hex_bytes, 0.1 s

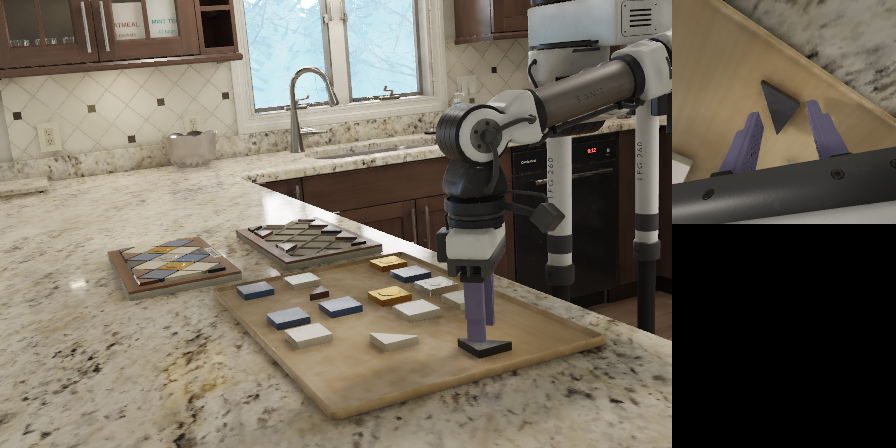R 146 305 801, 0 100 0, -37 0 -93, 45. Base. Camera 348, -2 21 98, 100 9 0

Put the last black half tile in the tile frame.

80480A84B800800800980800800800
